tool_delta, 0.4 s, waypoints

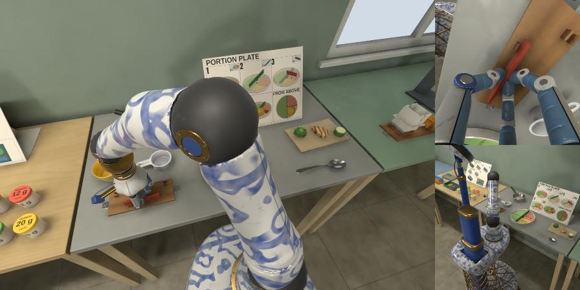R -240 595 295, 0 100 1, -26 -1 97, 2, tips 0 -11 145, 5 5 145, -6 5 144. Base. Head -15 49. Camera 632, 0 76 65, 100 0 0

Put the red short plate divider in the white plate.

R495501468500500500511t500519489i480485482m520487484
